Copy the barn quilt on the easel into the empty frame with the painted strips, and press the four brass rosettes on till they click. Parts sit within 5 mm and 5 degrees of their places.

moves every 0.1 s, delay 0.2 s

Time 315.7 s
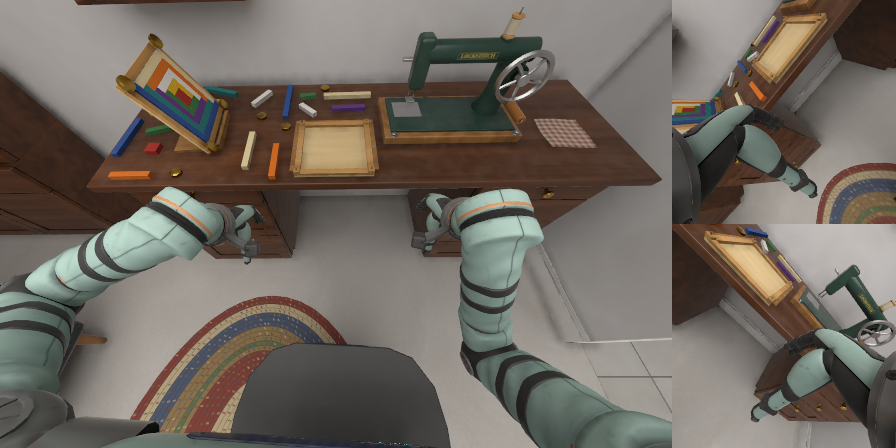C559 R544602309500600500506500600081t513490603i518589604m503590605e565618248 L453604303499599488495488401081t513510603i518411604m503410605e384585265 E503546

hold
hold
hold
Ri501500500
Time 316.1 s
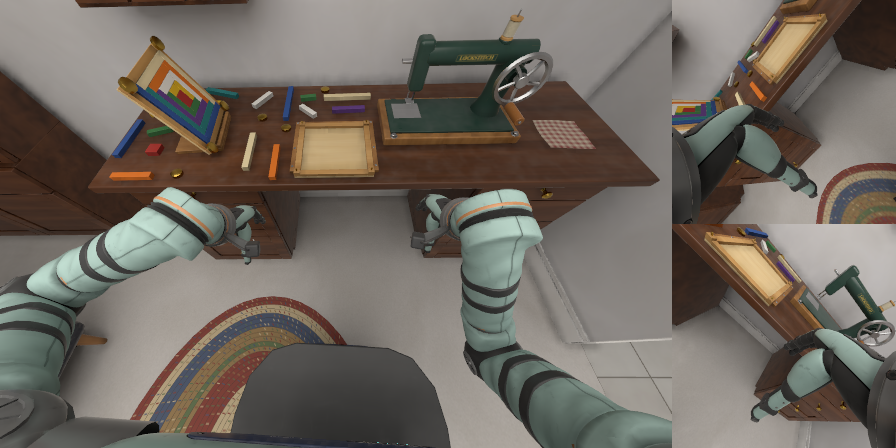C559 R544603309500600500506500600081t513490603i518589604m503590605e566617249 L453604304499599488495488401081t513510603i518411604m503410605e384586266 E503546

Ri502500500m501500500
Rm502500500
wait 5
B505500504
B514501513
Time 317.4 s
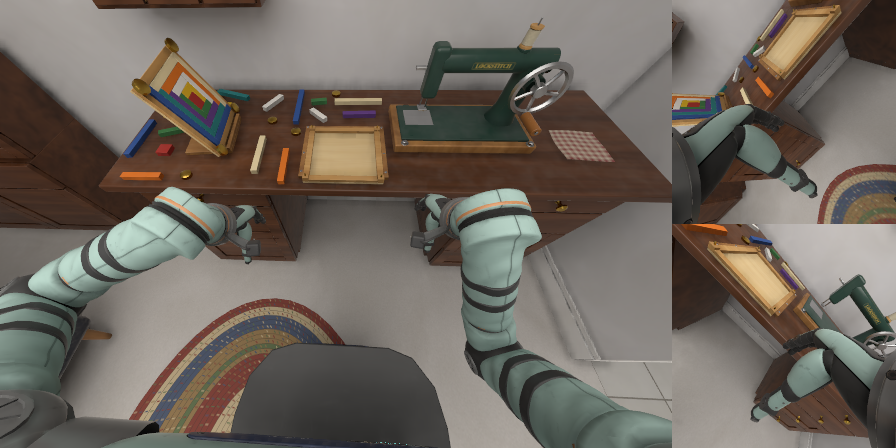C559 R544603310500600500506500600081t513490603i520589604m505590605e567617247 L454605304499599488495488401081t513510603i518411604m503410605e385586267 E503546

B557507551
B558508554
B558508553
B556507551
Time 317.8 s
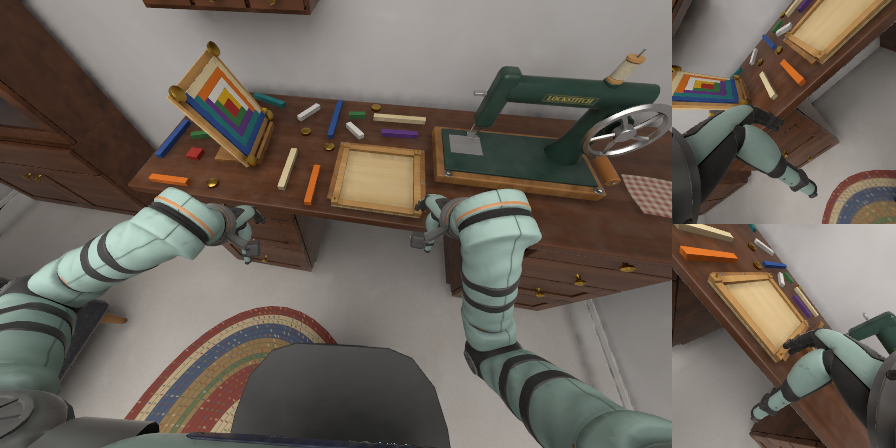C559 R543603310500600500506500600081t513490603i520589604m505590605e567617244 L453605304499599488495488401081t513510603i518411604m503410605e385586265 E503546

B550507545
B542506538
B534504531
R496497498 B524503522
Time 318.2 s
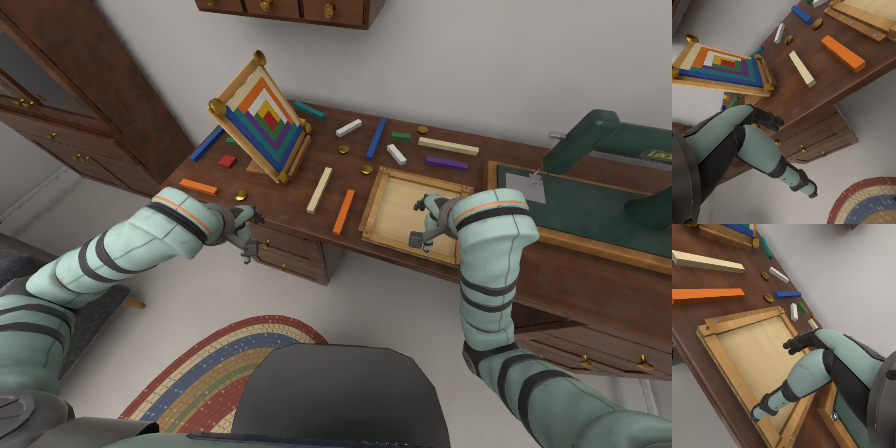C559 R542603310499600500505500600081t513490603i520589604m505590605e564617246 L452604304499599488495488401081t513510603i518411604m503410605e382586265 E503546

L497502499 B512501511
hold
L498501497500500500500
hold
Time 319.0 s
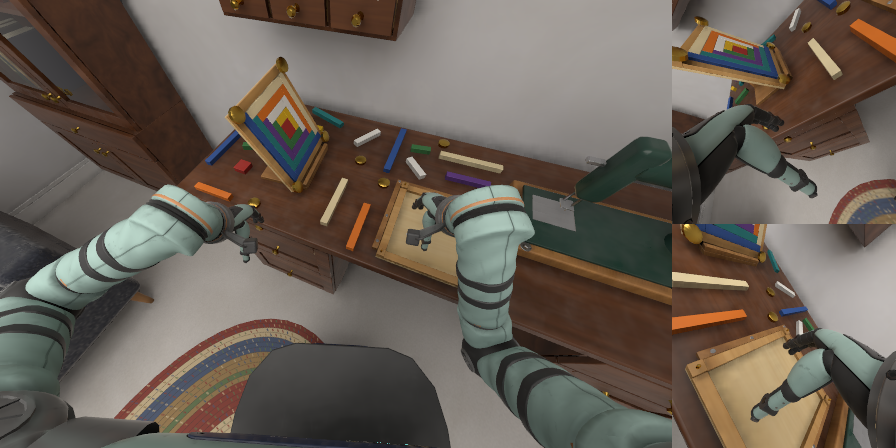C559 R542603311500600500505500600081t513490603i520589604m505590605e563617252 L452605305499599487495487401081t513510603i518411604m503410605e382587267 E503546

R499498499i500499501
R502500503t500506501i500491501m500494500 L497502500
R506502507500501500500t500511501i500486501m500488500
R512506509500502500500t500512501m500488500
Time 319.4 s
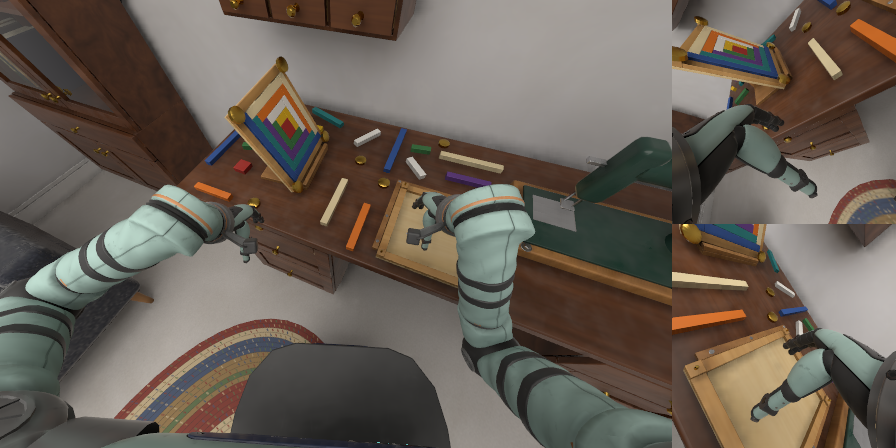C559 R542603312500600500505500600081t513490603i520589604m505590605e563617252 L452605305499599487495487401081t513510603i518411604m503410605e382587267 E503546

R517511509501502499500t500512500i500490499m500488500
R520513504504500498500t500512500i500489500m500488500
R523512501507498497500t500512500i500488500m500488500
R529508505508496497500t500512500i500495500m500488500
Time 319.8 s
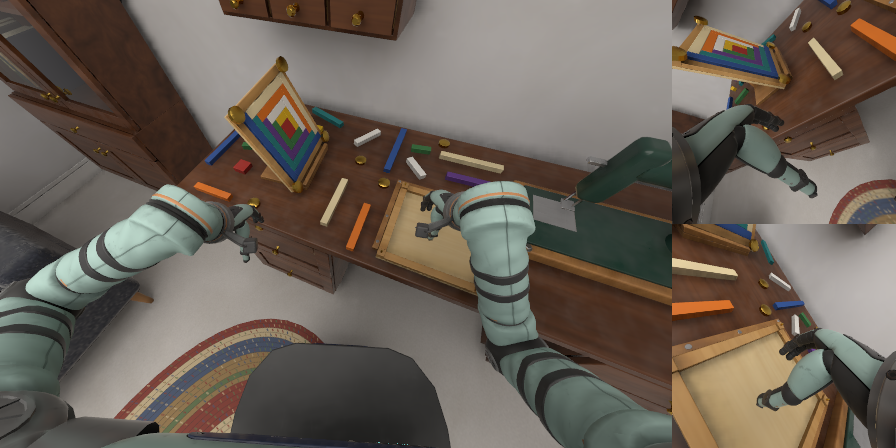C559 R549607316501600501508499600058t513503605i520573605m505575605e574615251 L452605305499599487495487401081t513510603i518411604m503410605e382587266 E503546

R536503513507496498500t500504500i500495500m500495500
R541499520506498498500t500503500i500497500m500495500
R543497526505500498500t500499500i500499500m500499500
R543496531503501499500t500508499i500496500m500495499
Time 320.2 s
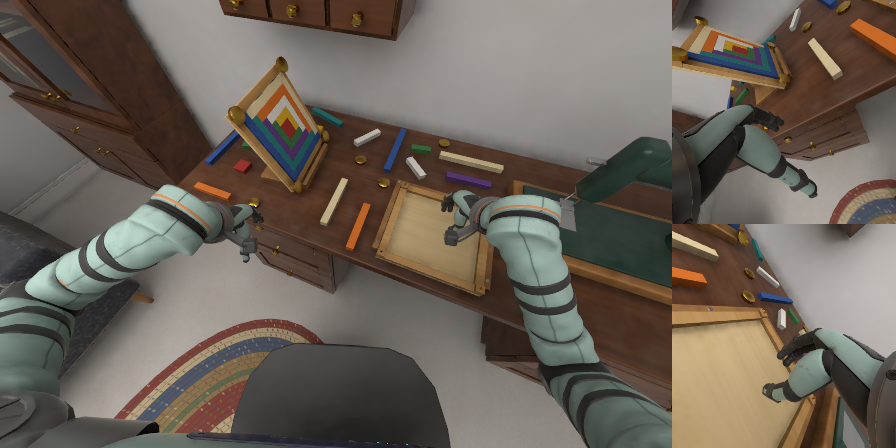C559 R564609321505599512502488599037t513514605i520564605m505564605e591611243 L452605306499599487495487401081t513510603i518411604m503410605e381587266 E503546

R541495534501503500500t500501500i500499500m500499500
R537495538500506501500t500507499i500496499m500496499
R534496541499508501500t500499500i500501500m500501500
R527497544497509501500
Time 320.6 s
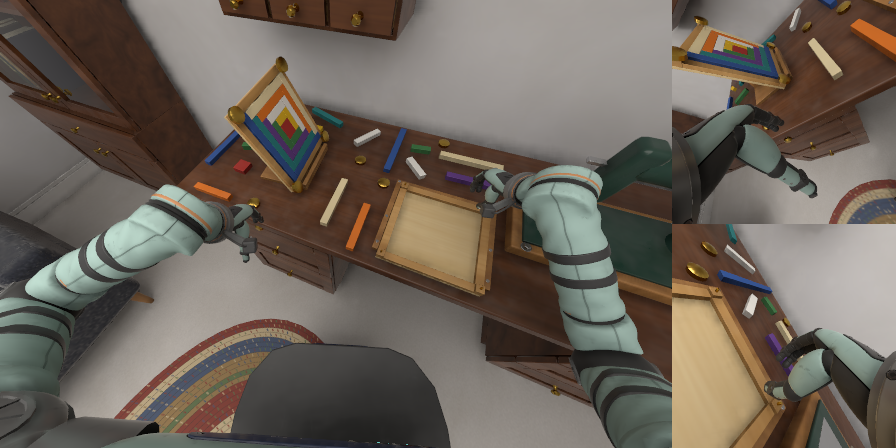C559 R583608335506599515505485599031t513518604i520561605m505561605e600604245 L451605305499599487495487401081t513510603i518411604m503410605e381587266 E503546

R521499545496509502500
R515502546496510502500
R509504546496511503500
R504507543496511503500
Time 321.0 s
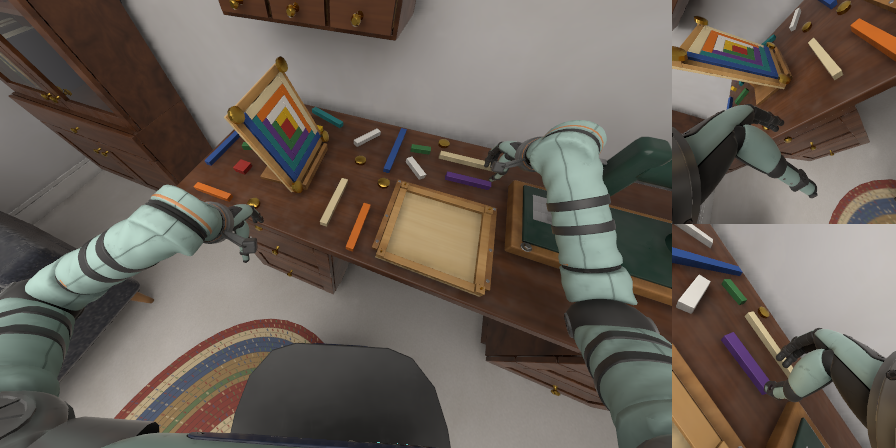C559 R596607355505600509519491598032t513517604i520562605m505561605e599596260 L451605305499599487495487401081t513510603i518411604m503410605e381587266 E503546

R501511538496509503500
R498513529497507502500
R496515520498506501500
R495514511
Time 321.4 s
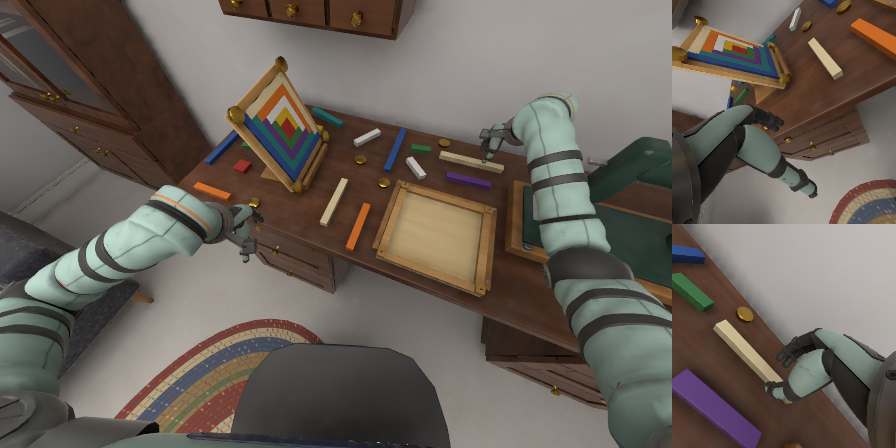C559 R600611373501600501533499594032t513517604i520562605m505561605e591586277 L451605305499599487495487401081t513510603i518411604m503410605e381587266 E503546

R495510503
R496506499
hold
hold
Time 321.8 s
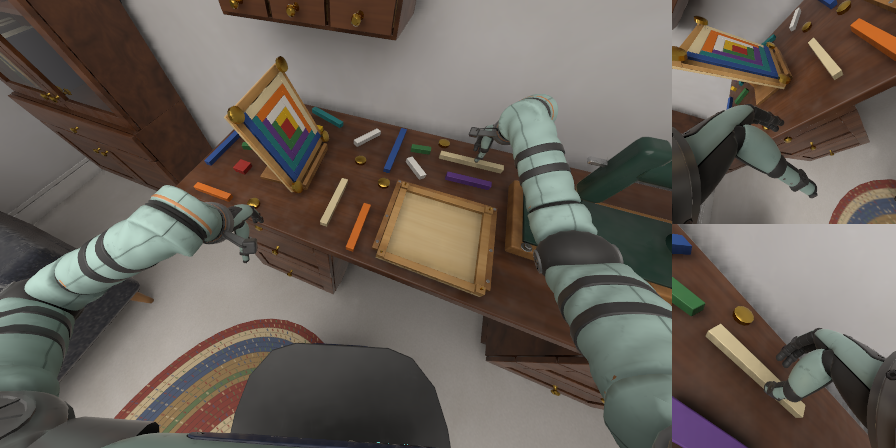C559 R599616378500600500537500593032t513517604i520562605m505561605e586583283 L451605305499599487495487401081t513510603i518411604m503410605e381586266 E503546

hold
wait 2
R497500497
R496499497
R497499498
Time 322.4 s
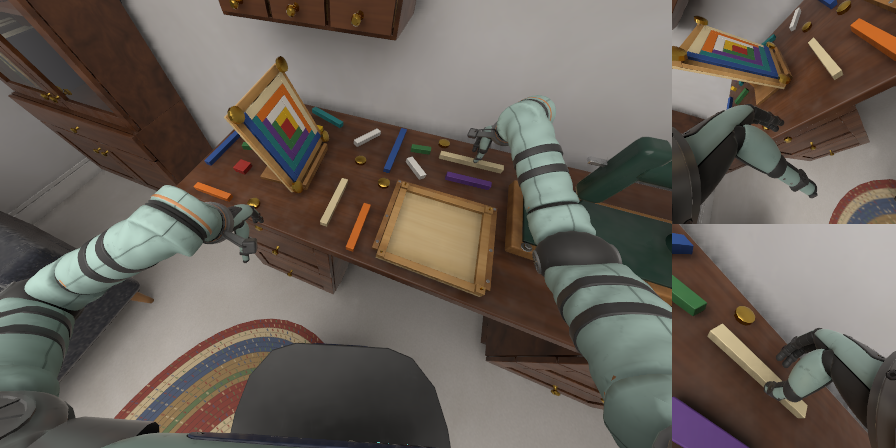C559 R599616378500600500537500593032t513517604i520562605m505561605e586583283 L451605305499599487495487401081t513510603i518411604m503410605e381587266 E503546

hold
hold
R498500498
R497504498
R496509498500501501500
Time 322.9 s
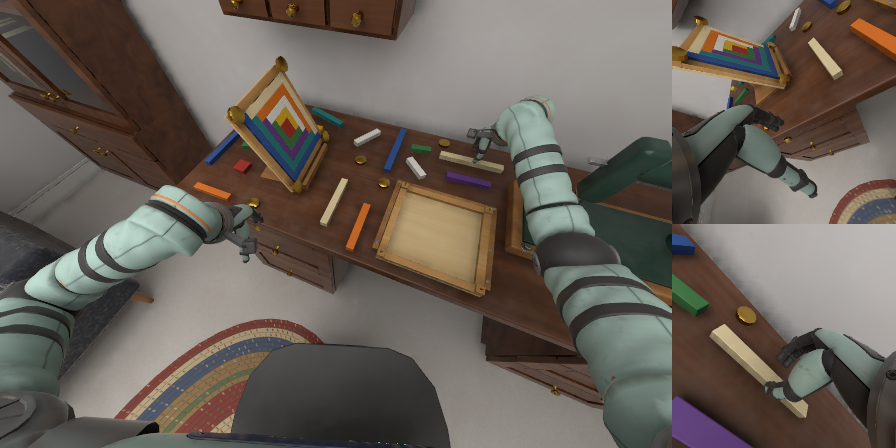C559 R598616378500600500537500593032t513517604i520562605m505561605e586583283 L451605305499599487495487401081t513510603i518411604m503410605e381587266 E503546

R497511498
R497511498
R498510498
R499508498
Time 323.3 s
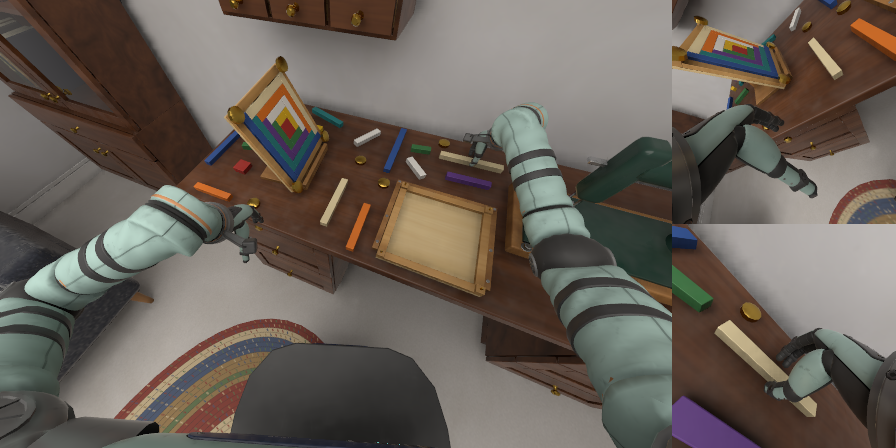C559 R598620378499600500538500593032t513517604i520562605m505561605e585584282 L451605305499599487495487401081t513510603i518411604m503410605e381587266 E503546

R498505498
R498504497
R499505498
Ri501499500
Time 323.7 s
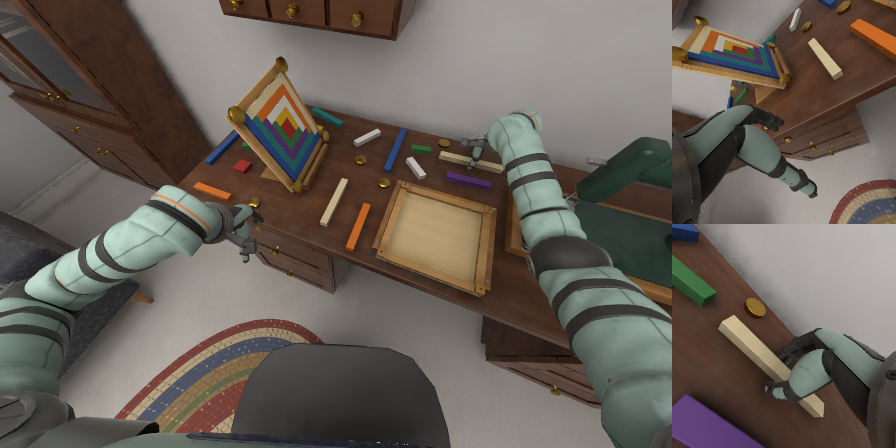C559 R597623378500600500538500593032t513517604i520562605m505561605e585585282 L451605305499599487495487401081t513510603i518411604m503410605e381587266 E503546

hold
hold
R498500498t500499501m500501501
R498496498t500502500i500498500m500498500
R498495498t500508500i500492500m500492500
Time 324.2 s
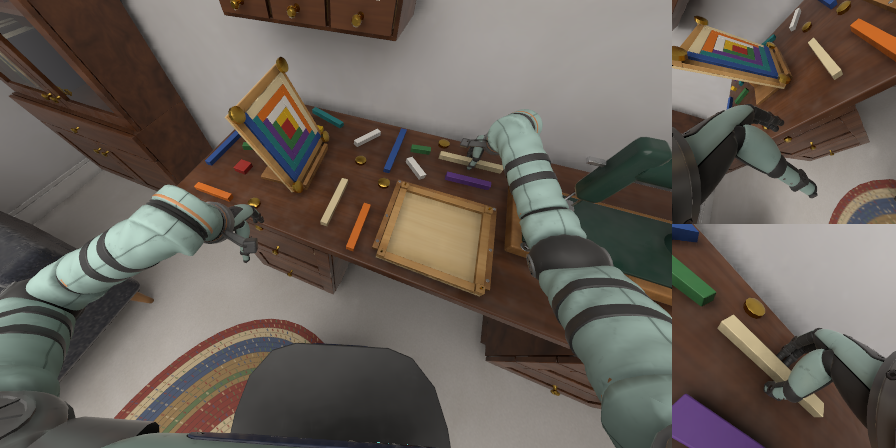C559 R598623378499600500538500593032t513517604i520562605m505561605e585585283 L452605306499599487495487401081t513510603i518411604m503410605e382587267 E503546

Rt500503500i500498500m500498500
Rt500509498i499496499m500497499
Rt500502500i500497500m500497500
R499500498t500503500i500496500m500495500
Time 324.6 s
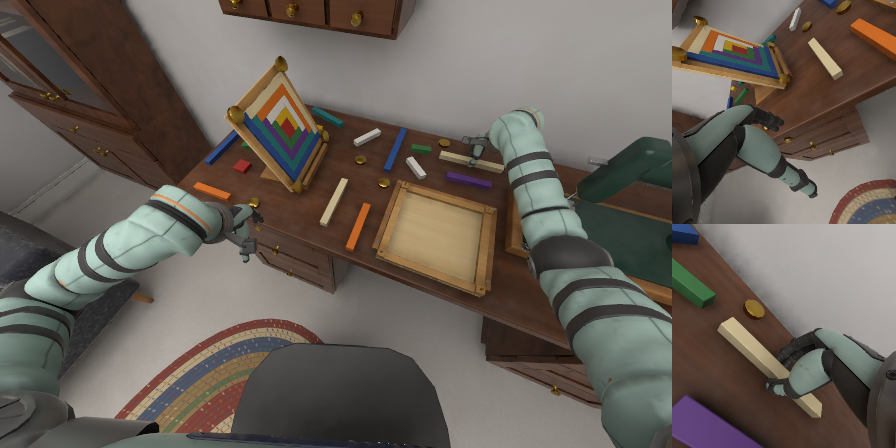C559 R597622378499600500538500593023t513522604i520557605m505557605e585585282 L451605305499599487495487401081t513510603i518411604m503410605e381586266 E503546

Rt500501501
Rt500499500i500498500m500498500
Rt500505498i499498499m500498499
Rt501512497i499495499m500496498
Rt501516495i499494498m500494497
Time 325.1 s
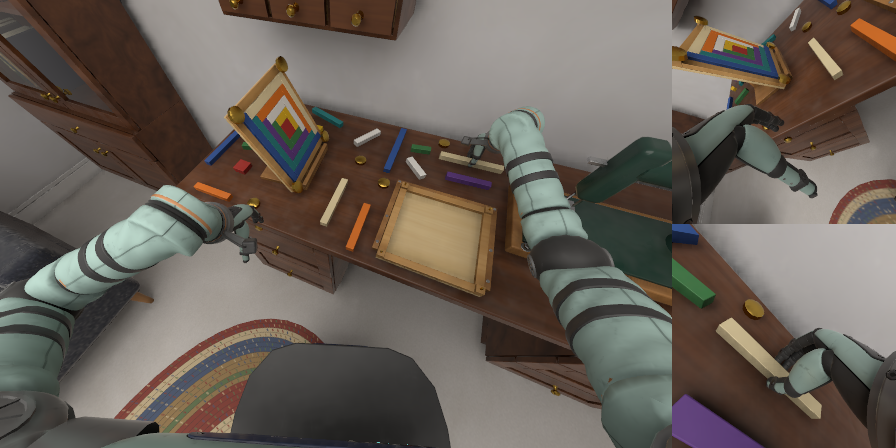C559 R597622378499600500538500593018t513523604i520554605m505554605e585585282 L451605305499599487495487401081t513510603i518411604m503410605e381587266 E503546

hold
Ri499492498m499493498
hold
Rm499492497
R498498498
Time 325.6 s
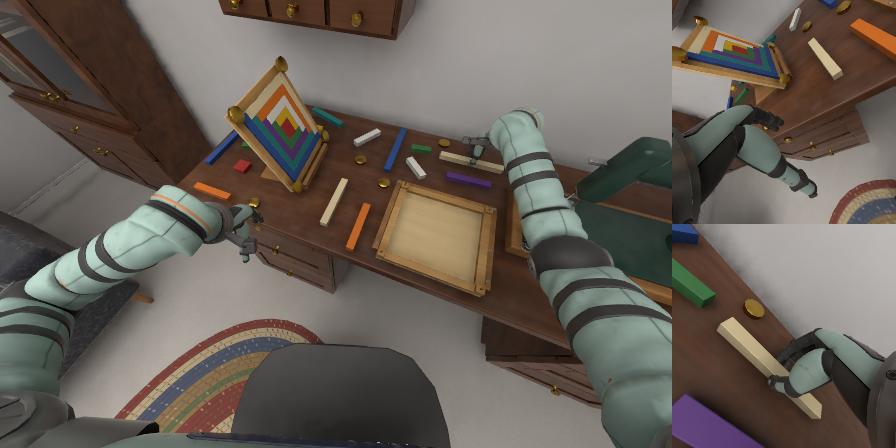C559 R597622378499600500538500593015t513526604i520554605m505554605e585585282 L451605305499599487495487401081t513510603i518411604m503410605e381586266 E503546

R498493498
R497485496
R492473491500495500500
R486466485500489500500
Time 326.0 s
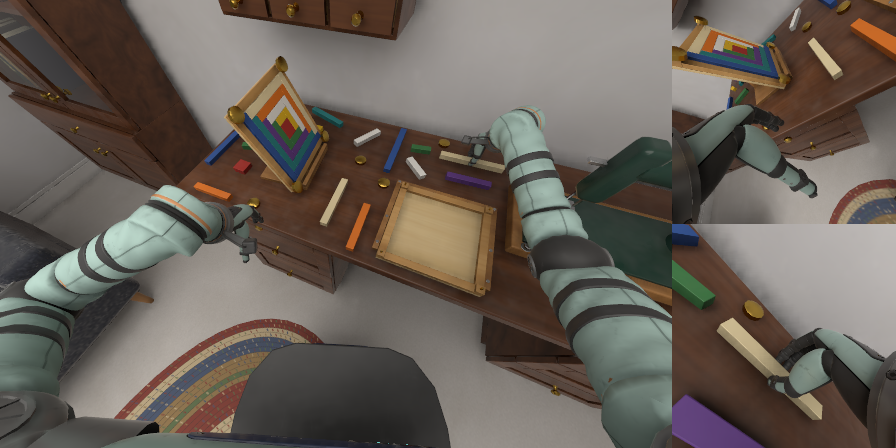C559 R597620378499600500538500593015t513526604i520553605m505553605e585585282 L451605305499599487495487401081t513510603i518411604m503410605e381586266 E503546

R479472476500481500500
R474482468500475500500
R476491463499472500500
R478497460499470500500
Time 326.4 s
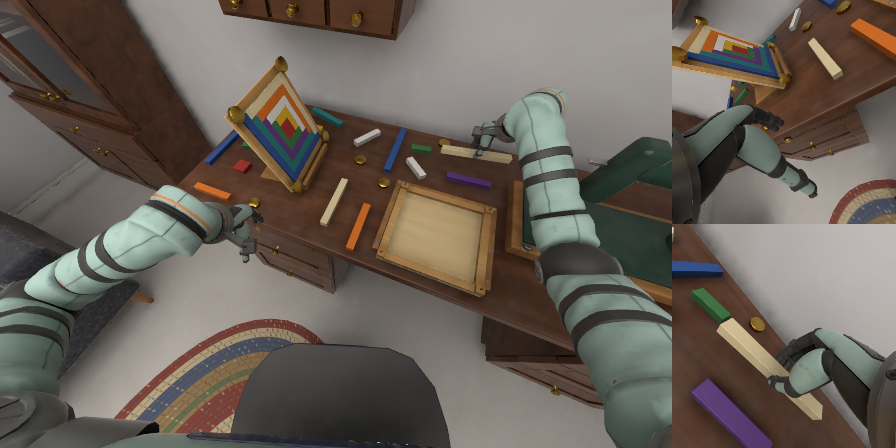C559 R592608371500600500522500598015t513526604i520553605m505553605e589587278 L451605305499599487495487401081t513510603i518411604m503410605e381586266 E503546

R482501458499470500500
R485502456499470500500
R487503455499471501500
R489503454499471501500
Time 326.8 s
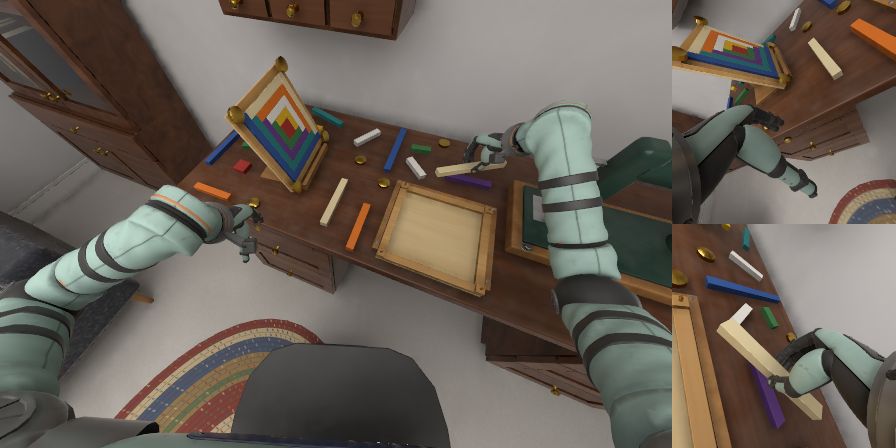C559 R583606355501600501478500598015t513526604i520553605m505553605e596593267 L451605305499599487495487401081t513510603i518411604m503410605e381587266 E503546

R491502453499472501500
R492503451499472501500
R491504451499473501500e514502470
R492505454498474501500e511502472
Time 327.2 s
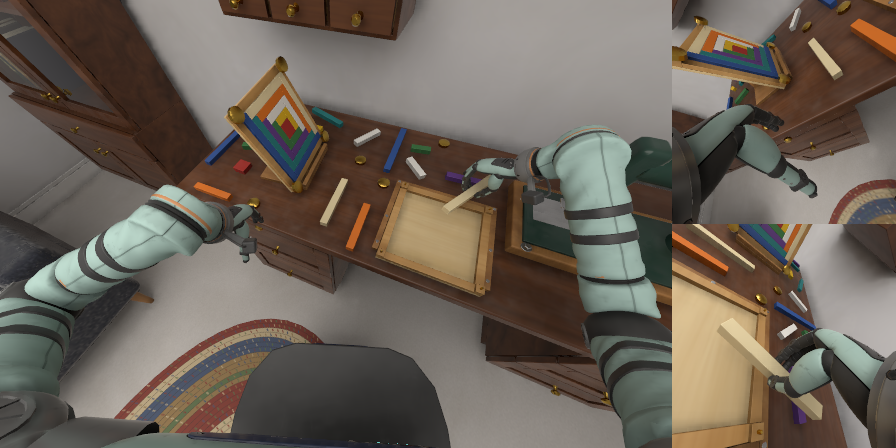C559 R579607335500600501439500579015t513526604i520553605m505553605e604595254 L451605305499599487495487401081t513510603i518411604m503410605e381587266 E503546

R493508463498477500500e507501478
R495511473498482500500
R496512484499488501500
R498510493499493501500
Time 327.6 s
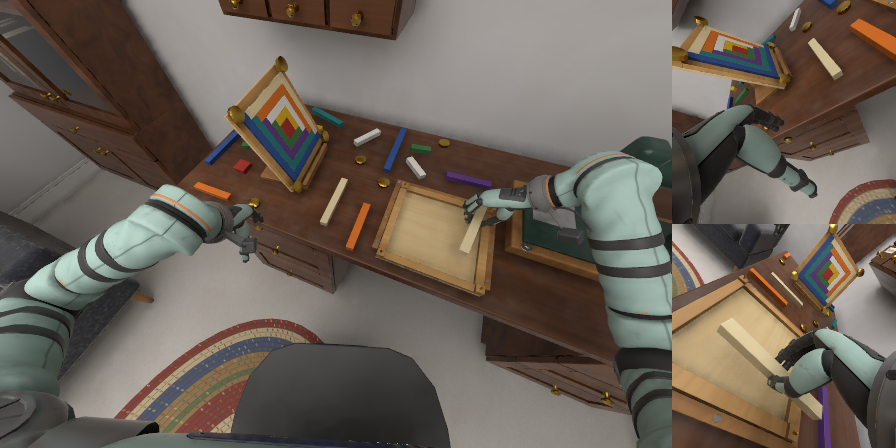C559 R576610316500600500414500551015t513526604i520553605m505553605e609596243 L451605305499599487495487401081t513510603i518411604m503410605e381587266 E503546

R498506498
R498502499499499500500
hold
hold
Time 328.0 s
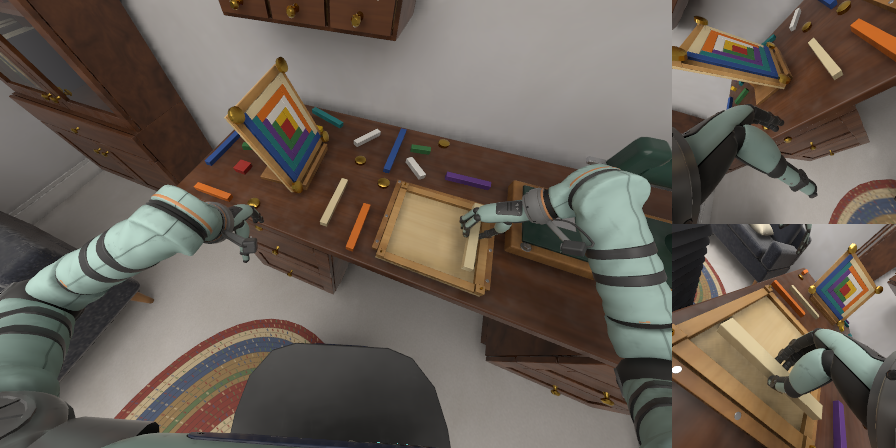C559 R575614312499600499408500540015t513526604i520553605m505553605e609597240 L451605305499599487495487401081t513510603i518411604m503410605e381587266 E503546

hold
hold
R500500500
hold
R499500500
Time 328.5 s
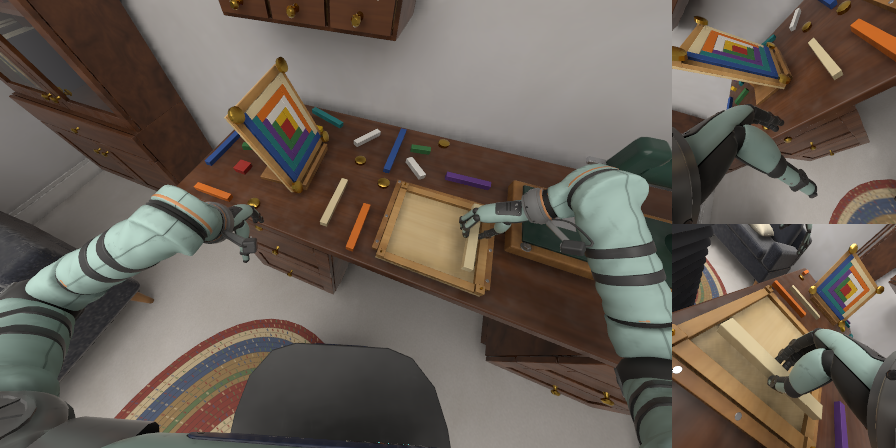C559 R575614312499600498408500539015t513526604i520553605m505553605e609597240 L451605305499599487495487401081t513510603i518411604m503410605e381587266 E503546

hold
hold
R498505501
R497511502500499500500
R497512501
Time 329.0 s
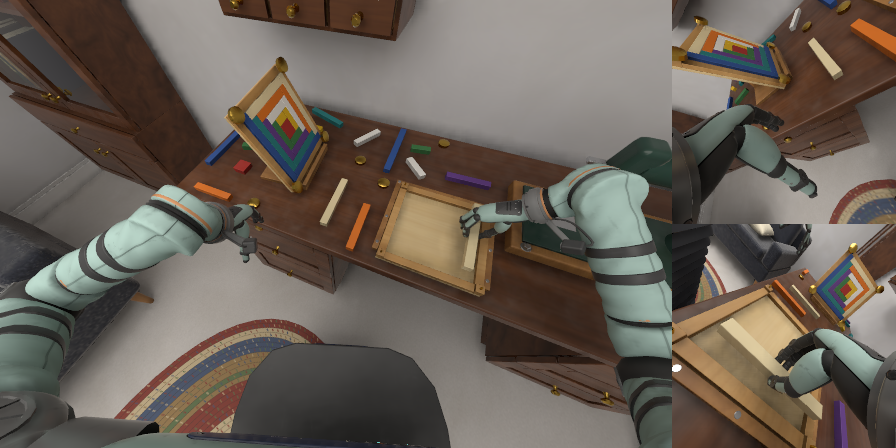C559 R575614312499600498408500539015t513526604i520553605m505553605e609597241 L451605305499599487495487401081t513510603i518411604m503410605e381587266 E503546

R498511500
R499509501
R500505501t500511497i499494498m500495498
R500502501t500504499i500498499m500498499
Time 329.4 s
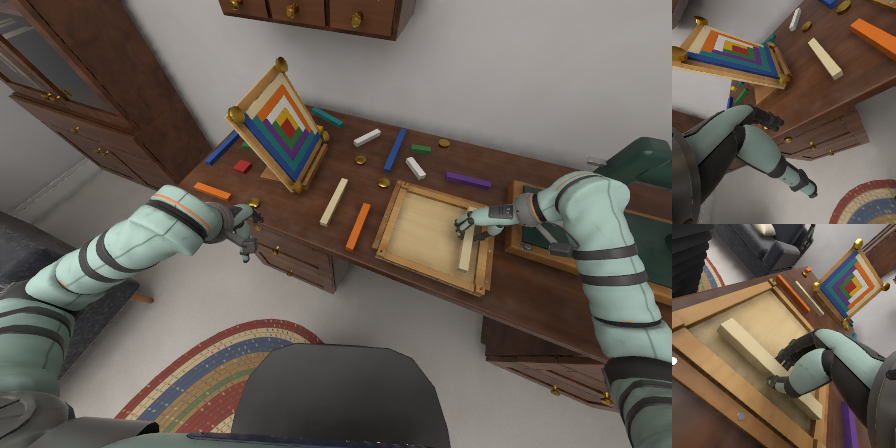C559 R575620313499600498408500539015t513526604i520553605m505553605e606599240 L451605305499599487495487401081t513510603i518411604m503410605e381587266 E503546

Rt500499500i500501500m500501500
Rt500499500i500502500
Rt500498500i500502500m500502500
Rt500498500i500503500m500503500
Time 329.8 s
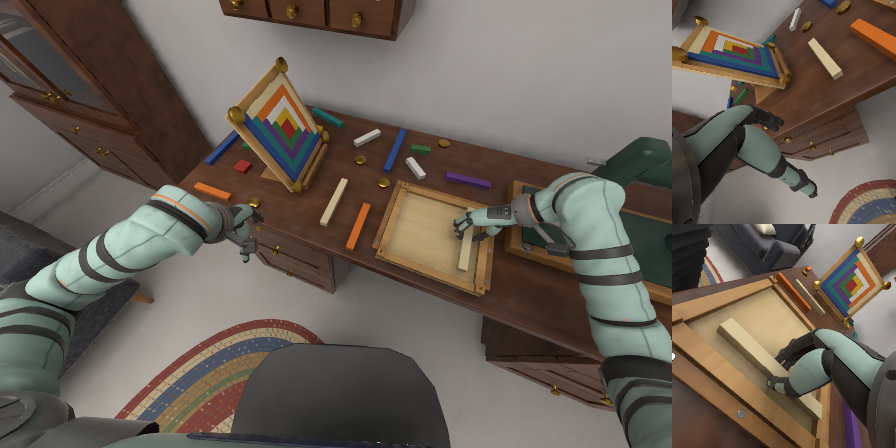C559 R575621314499600498408500539018t513524604i520554605m505554605e606600241 L451605306499599487495487401081t513510603i518411604m503410605e381587266 E503546

Rt500498500
Ri500502500
R498499499499500498500i500502500m500502500
R496498500496500489500t500499500i500501500e504493509
R495496501493501480500t500498500e508484518
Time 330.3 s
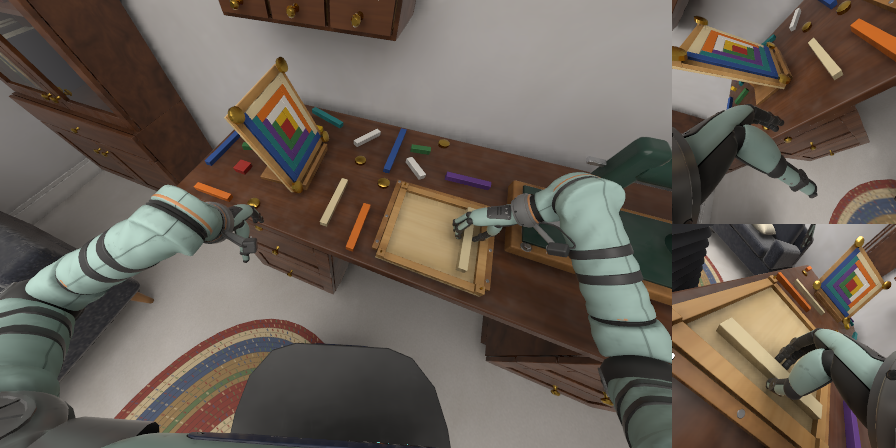C559 R575621314499600498408500539023t513522604i520557605m505557605e606600241 L451605305499599487495487401081t513510603i518411604m503410605e381587266 E503546

R494495501492501478500e510479522
R496496500492500481500
R502497498495500489500
R507498496
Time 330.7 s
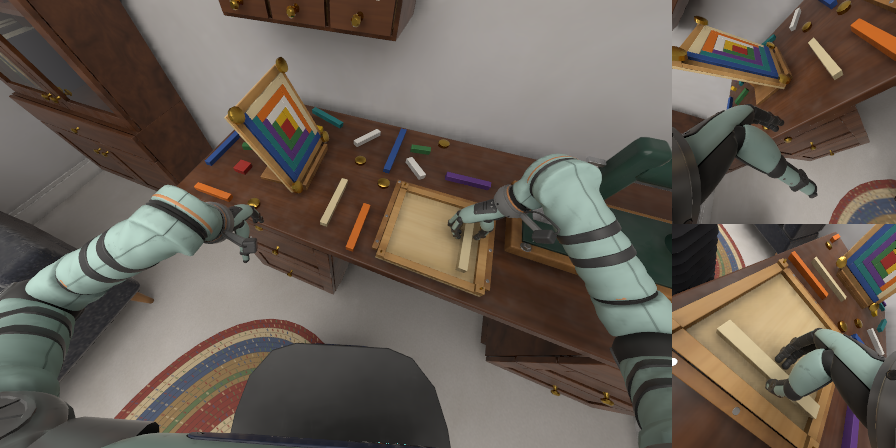C559 R575619314530594486413533537025t513520604i520558605m505558605e610591251 L451605305499599487495487401081t513510603i518411604m503410605e381587266 E503546

R510500495
R510500495
R507499496m501500500
R504500497
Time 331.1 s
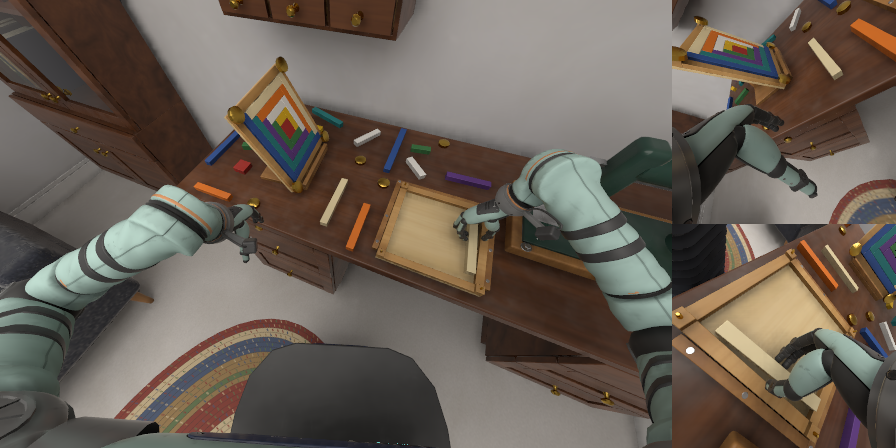C559 R579618312533593485414536537026t513520604i520558605m505559605e611589250 L451605305499599487495487401081t513510603i518411604m503410605e381587266 E503546

R500499499
R497498500
R497499500
hold
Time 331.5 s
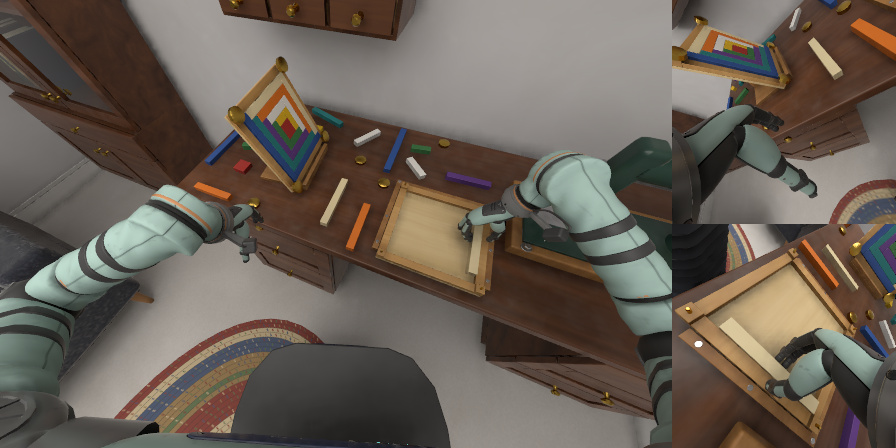C559 R580618312532593485414536537026t513520604i520559605m506559605e613588248 L451605305499599487495487401081t513510603i518411604m503410605e381587266 E503546

hold
R497492500
R494484501
R482478504500501500500e500491512
R467474509500502501500t500497500i500503500m500503500e495491522
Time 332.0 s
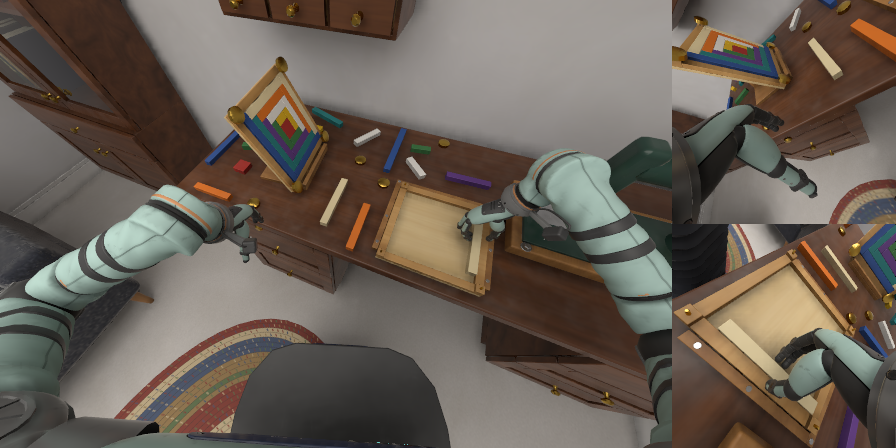C559 R579616312533593485414536537026t513520604i520558605m506559605e614585250 L451605305499599487495487401081t513510603i518411604m503410605e381587266 E503546

R455478513501504502500e488495527
R447485516502506503500e481501529
R443491517502507503500e476506528
R443495517502508504500e472509526
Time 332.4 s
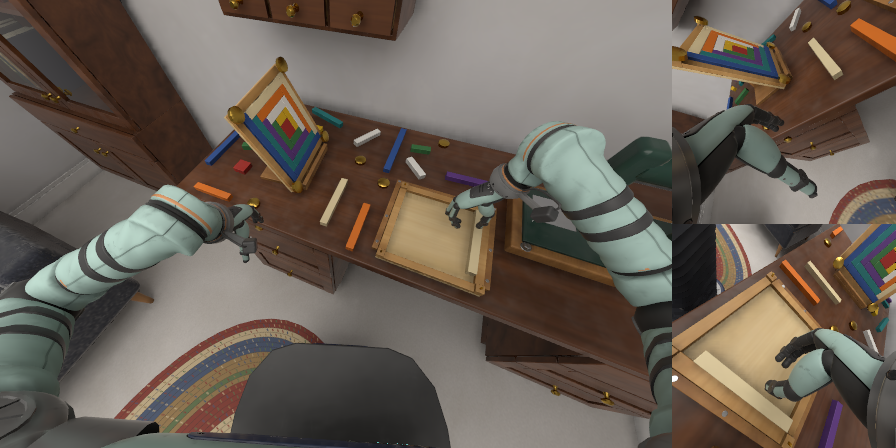C559 R567607316531594484415535540030t513518604i520560605m506561605e610582260 L451605305499599487495487401081t513510603i518411604m503410605e381587266 E503546

R443498518503508505500e469512522
R442500518504506505500e465514519
R442502519504504505500e463515516
R443504519505501506500e462515512
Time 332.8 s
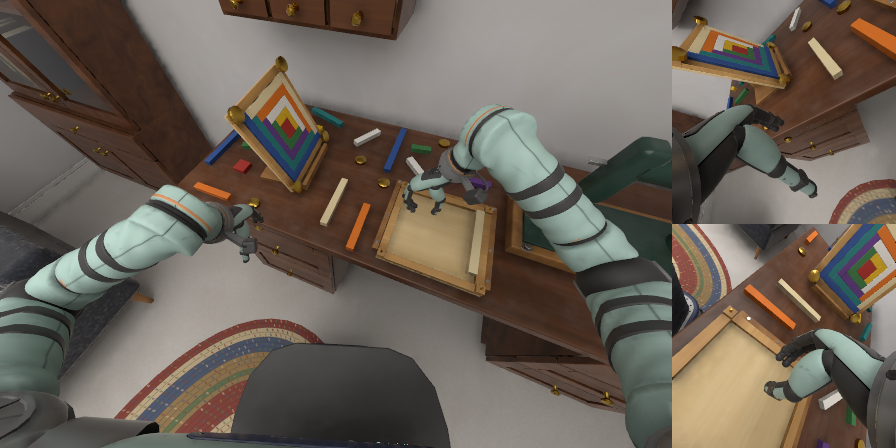C559 R542604324524596484419529551032t513517604i520561605m506562605e597584275 L451605305499599487495487401081t513510603i518411604m503410605e381587266 E503546

R444506520506497508500e461516508
R446507521506494509500e462515505
R450510520505491509500e465513502
R455512519505489509500e469510500
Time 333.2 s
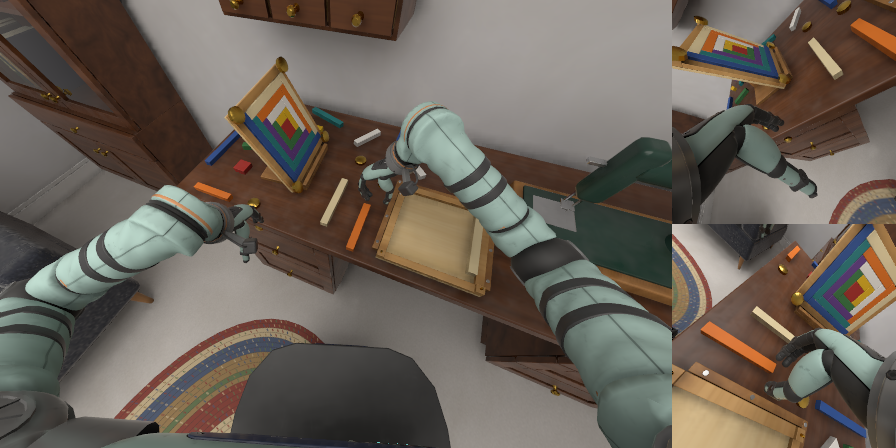C559 R517605333516598490417519553032t513517604i520561605m506562605e577588284 L452605305499599487495487401081t513510603i518411604m503410605e382587266 E503546

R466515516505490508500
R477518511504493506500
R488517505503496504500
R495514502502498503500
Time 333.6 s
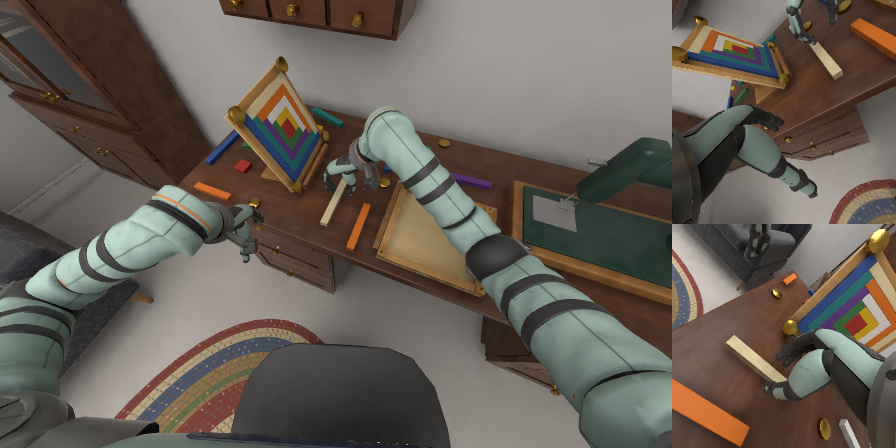C559 R498610341505600497409505541032t513517604i520561605m506562605e561591286 L452605305499599487495487401081t513510603i518411604m503410605e382587266 E503546

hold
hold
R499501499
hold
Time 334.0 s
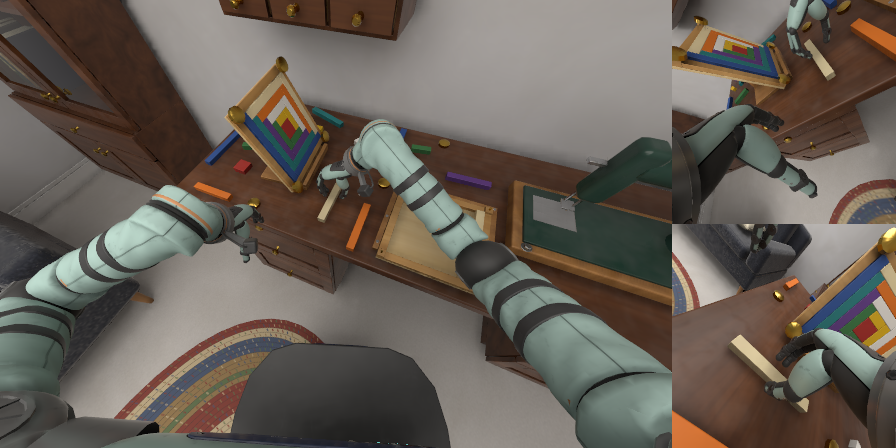C559 R495615343500600500407500537032t513517604i520561605m506562605e559593284 L452605305499599487495487401081t513510603i518411604m503410605e382587266 E503546

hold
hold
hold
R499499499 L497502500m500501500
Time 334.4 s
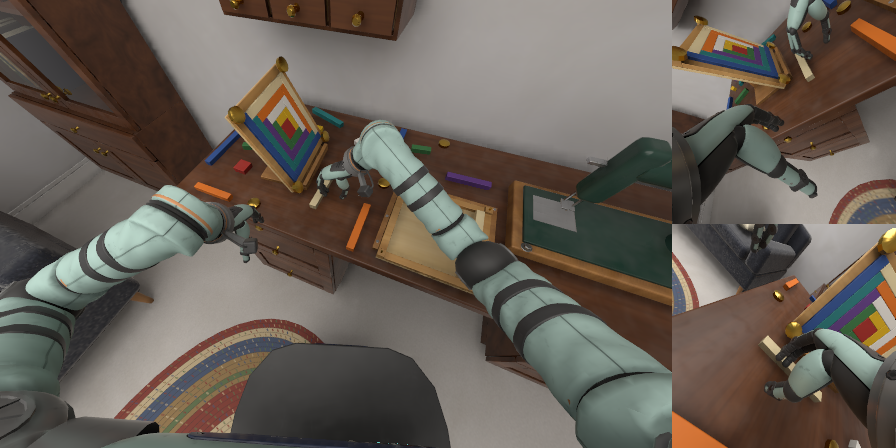C559 R495616343500600500407500537032t513517604i520561605m506562605e559594284 L452605305499599487495487401081t513510603i518411604m503410605e382587266 E503546

R500493499 L493502503t500494501i500506501m500506500
R502487497500499500500 L488502507501500500500t500489501i500511501m500512500
R512483489500495500500 L479503514503500500500t500489501i500512501m500512500
R524483480500490500500 L471504521504500499500t500488500i500512500m500512500
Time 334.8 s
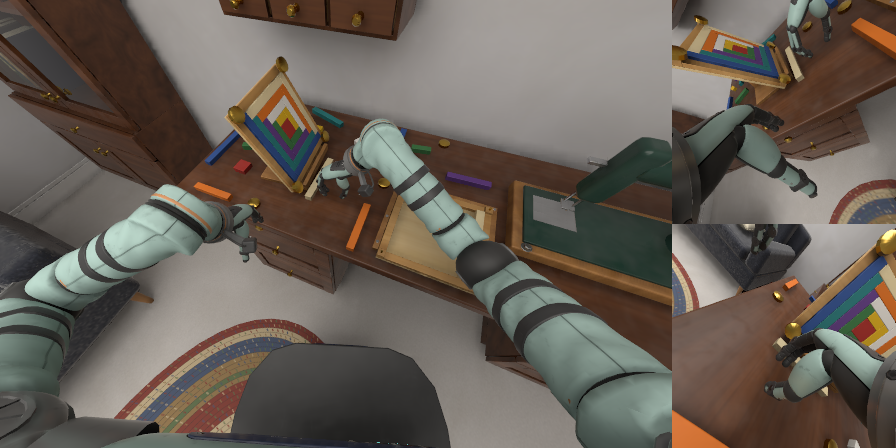C559 R495614343500600500407500537032t513517604i520561605m506562605e559593284 L451605306499599487495487401081t513509604i518412605m503412605e381587265 E503546

R533489474500486500500t500504500i500498500m499498500 L466504525505500499500t500488500i500511500m500512500e498510484
R537495472500484500500t500501500i500499500 L464504527507500499500t500488500i500511500m500512500
R534498475499485500500t500505500i500497500m500497500e535504485 L466504525506500500500t500497500i500503500m500505500
R527498479499488499500t500499500i500499500m500499500e528502487 L472504520504500500500t500490499i500505499m500502499
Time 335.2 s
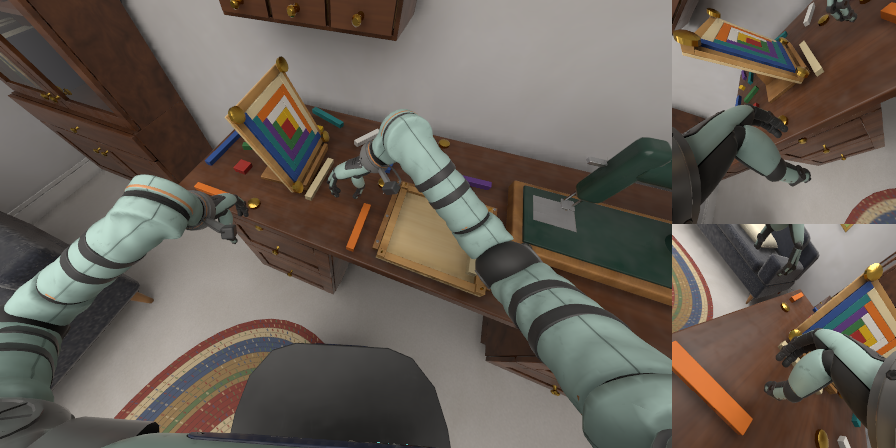C559 R505608336500600501403500525031t513518604i520561605m506562605e569593283 L440605315500600493495493400055t513495605i518428606m504427605e378589256 E503546

R518499485499492499500i500501500 L480504514503500500500t500499500i500502500m500502500
R510500491499496500500i500501500m500501500 L487503508t500496500i500505500m500505500
R504500495499498500500 L493501503t500495500i500504500m500502500
L497501500501500500500t501481496i500512498m500506499
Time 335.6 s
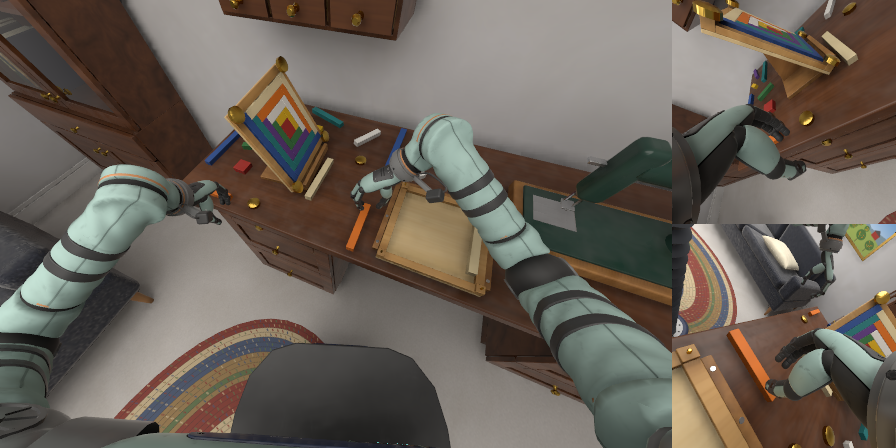C559 R518607327500600501400500507028t513519604i520560605m505559605e581594278 L428607325500600499494499400040t513486604i518435605m504434605e376591250 E503546

Lt500498500i500502500m500501500
Li500498500
Li500495501
hold
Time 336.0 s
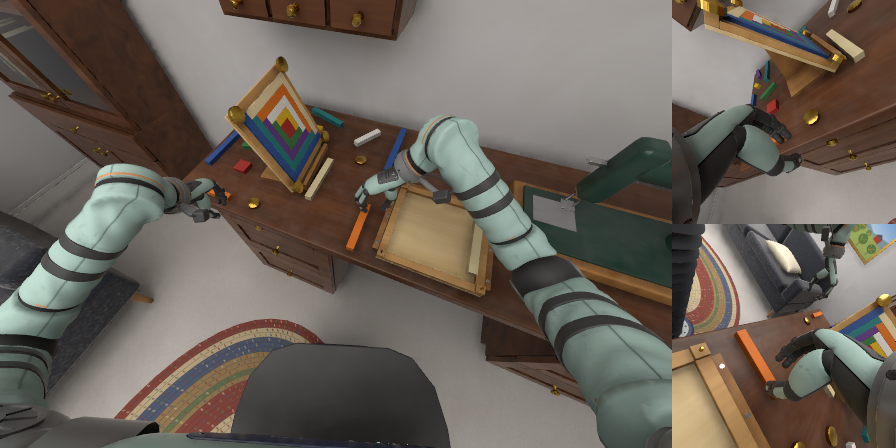C559 R518607326500600500400500505029t512518604i520560605m505560605e581593278 L427606326500600500494500400022t513475603i518443604m504438605e376591250 E503546

L498502499t500502500
L497503498
hold
hold
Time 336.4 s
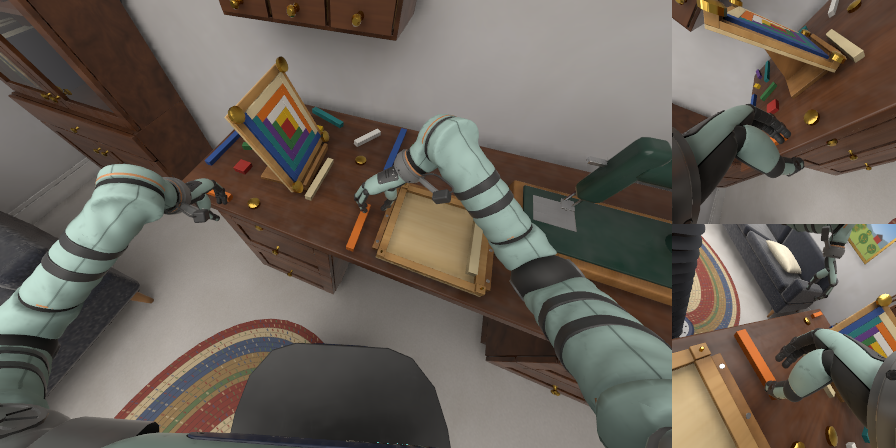C559 R518607326500600500400500505029t512518604i520560605m505560605e581593278 L427607325500600500494500400033t513483604i518438605m504437605e376591250 E503546

hold
B501502499
B504507496
L498502500 B509515490
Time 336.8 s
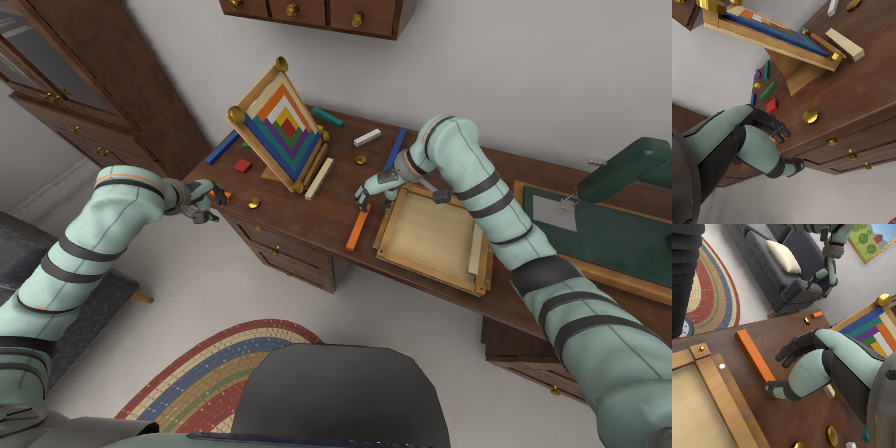C559 R518607326500600500400500505029t512518604i520560605m505560605e581593278 L427607325500600500494500400034t513484604i518438605m504437605e376591249 E503546

B514524485
B519532480
B524541474
B527547471
